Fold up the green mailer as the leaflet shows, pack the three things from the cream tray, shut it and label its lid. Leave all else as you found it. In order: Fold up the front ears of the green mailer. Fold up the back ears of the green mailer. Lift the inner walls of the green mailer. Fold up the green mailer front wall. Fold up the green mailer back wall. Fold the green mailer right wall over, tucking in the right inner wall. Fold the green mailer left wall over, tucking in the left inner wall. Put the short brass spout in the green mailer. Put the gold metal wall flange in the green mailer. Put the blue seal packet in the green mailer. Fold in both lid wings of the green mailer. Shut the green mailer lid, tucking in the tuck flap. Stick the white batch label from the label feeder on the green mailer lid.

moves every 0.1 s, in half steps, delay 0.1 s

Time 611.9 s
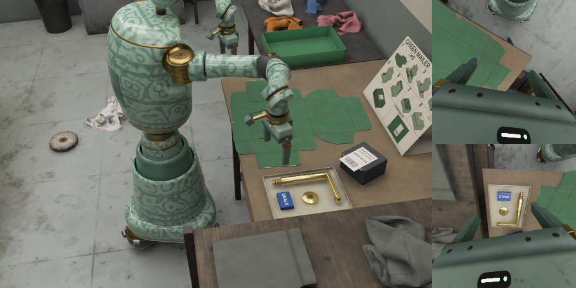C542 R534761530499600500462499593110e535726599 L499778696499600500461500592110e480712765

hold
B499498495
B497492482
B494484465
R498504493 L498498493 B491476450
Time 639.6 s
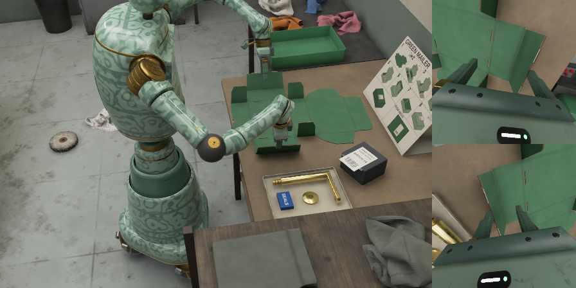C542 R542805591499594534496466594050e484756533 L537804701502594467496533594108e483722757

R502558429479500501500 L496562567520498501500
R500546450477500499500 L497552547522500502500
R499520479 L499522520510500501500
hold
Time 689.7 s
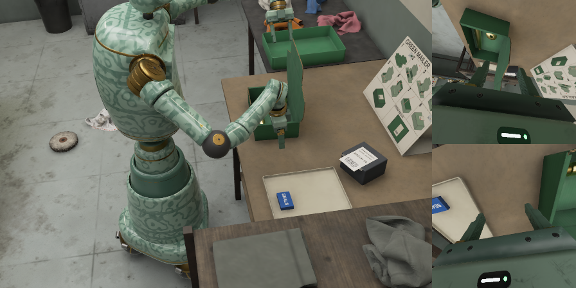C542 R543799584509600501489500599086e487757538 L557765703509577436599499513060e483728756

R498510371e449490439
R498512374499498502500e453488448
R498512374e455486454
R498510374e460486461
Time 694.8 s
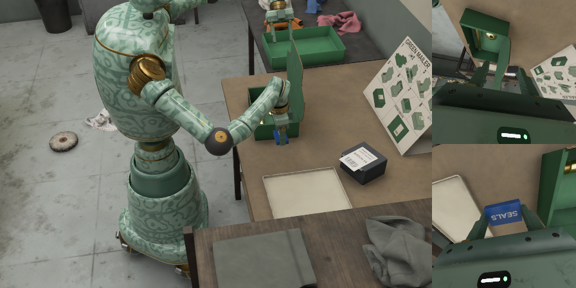C542 R545797592508600500489501599069e491756542 L557765703509577436599499513060e483728756

R505496634502504501500e544496604
R508510634501506498500e534502612
R508522624501506498500e521506609
R507532610501504498500e509510601
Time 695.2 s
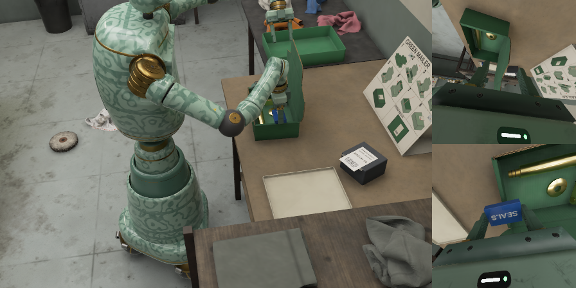C542 R546797624507600500492501600069e501755569 L557765703509577436599499513060e483728756

R505554569
R502576533
R501586506
R500582497
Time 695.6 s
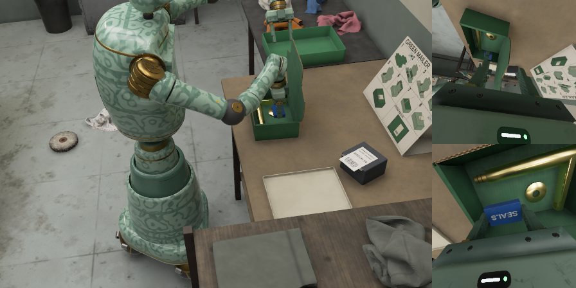C542 R547807637507600500494501600069e500758580 L557765704509577436599499513060e483728756

R500566497
R500550497
R500526497
R500508497500502500510
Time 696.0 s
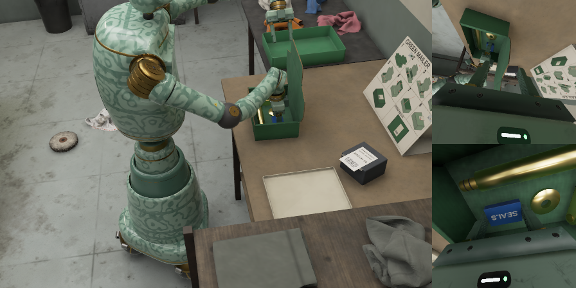C542 R547822637507600500494500600069e497764582 L557765704509577436599499513060e483728756

hold
hold
hold
hold
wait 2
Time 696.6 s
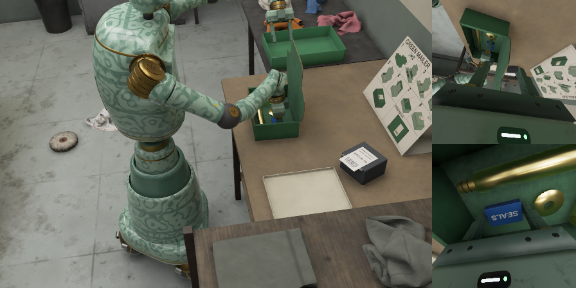C542 R547822637507600500494500600079e497764582 L557765703509577436599499513060e483728756

hold
R498500499
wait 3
R494450501
R491400498501498498481
R492380488504490495500
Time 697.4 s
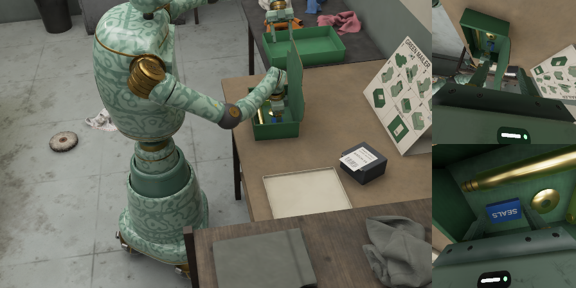C542 R547815637507600500494500600078e497763581 L557765704509577436599499513060e483728756

R492392472506478492500
R496406445513458487500
R498422421520438483500
R499430408525426479500
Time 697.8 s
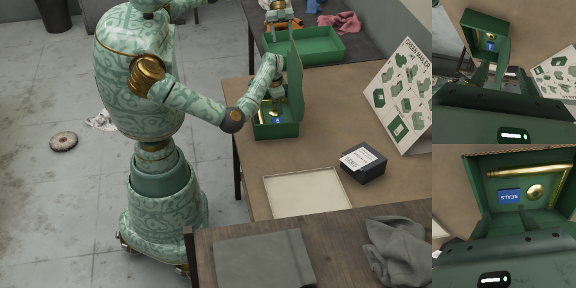C542 R546794629514599510473494596060e500758569 L557765704509577436599499513060e483728756

R498432405526424478500
R497430404525424476500e447506401
R497430407525424476500e449502418
R501432412525426476500e462496437
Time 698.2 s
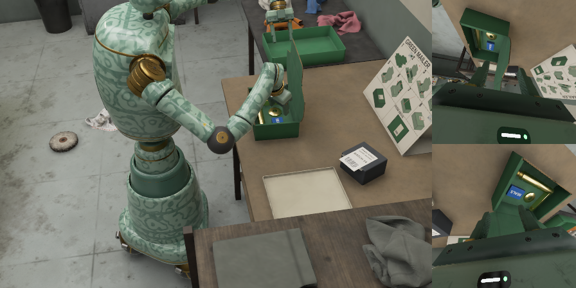C542 R545780609517592536426488566060e491759545 L557765703509577436599499513060e483728756

R512436424525430476500
R538446451521438478500
R565456478517448483500
R585466501514454486500
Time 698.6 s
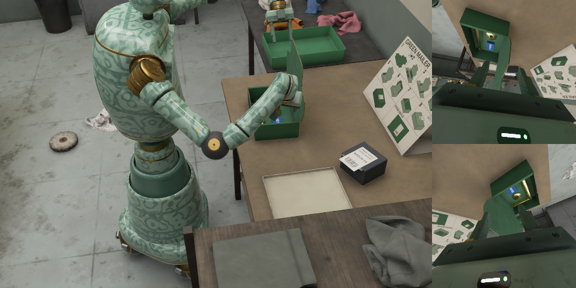C542 R551768596509582557403495523060e487757537 L557764703509577436599499513060e483728756

R588472510513460487500
R558484512508476491500
hold
R502498501
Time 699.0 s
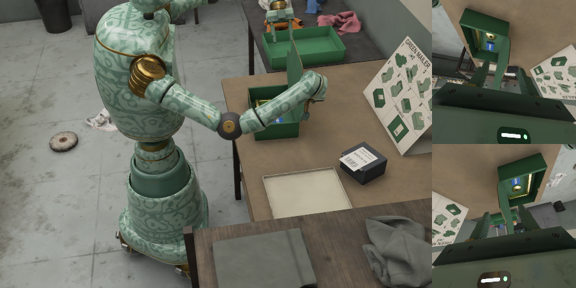C542 R565764598499577564400500499060e499748549 L557765704509577436599499513060e483728756

hold
R500504503 L500504497
R501526521 L504528480
R502548541 L508552460e515518482
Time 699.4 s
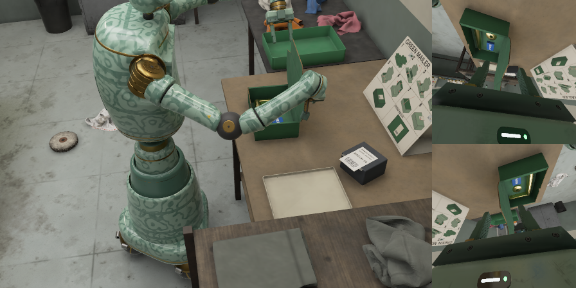C542 R565764598500577564400501499060e499748550 L557765703509577436599499513060e483728756

R503562552e497538544 L512566448500502500500
R505560551500500500460 L513562451500502500460
R502538533500500500460 L506540468500500500460
R501512511500500500460 L502512488500500500460
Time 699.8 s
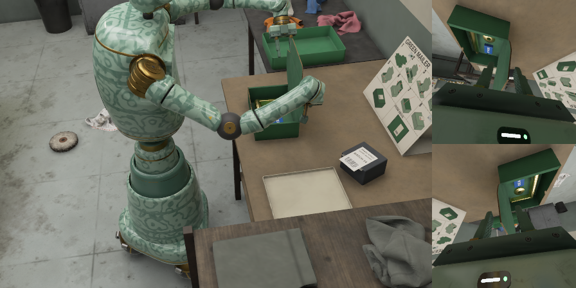C542 R566777608500577564400500499033e498755557 L560778693507577436599500511027e487733751

R498500499500500500480 L497498500500500500480
L497498500
R498498499
R496498499500506500500 L496498499498496499500
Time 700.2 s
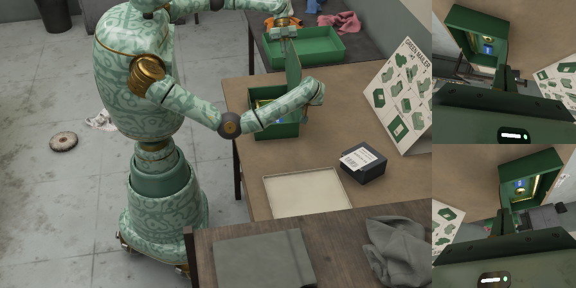C542 R566777609500577564400501499002e498756558 L560779693508577436599500512002e487734750

R486500501500532500500 L485498496500470500500
R475500505500560500500 L477500494501440498500
R468502510500574500500e437566460 L471502488501424498500
R470502514500578500500e444558477 L472502487500424500500
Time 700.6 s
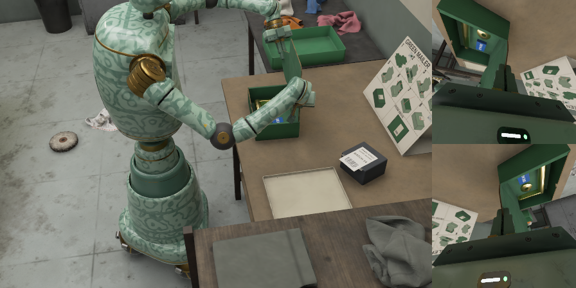C542 R563777609519576562404502527002e492762553 L557779692526576441592499539002e481733757

R475502518499576502500e457544493 L474504484500426503500
R476502519500574503500e471534507 L478504482500426503500
R478502523500574503500e485528527 L482504477500426503500
R481504526499576502500e496526546 L486506476500426503500
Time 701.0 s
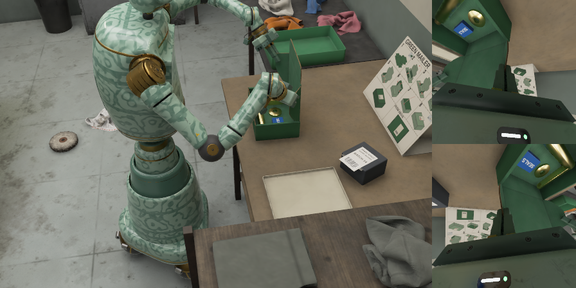C542 R557777612549575544432501574002e482773551 L551778687554575462558499582002e475730763

R485504527499574502500e502524567 L491506474500424503500
R487506528501574498500 L491508474500424500500
R485508527504570493500 L489510475498430493500
R482512524504564485500 L487514478499436486500
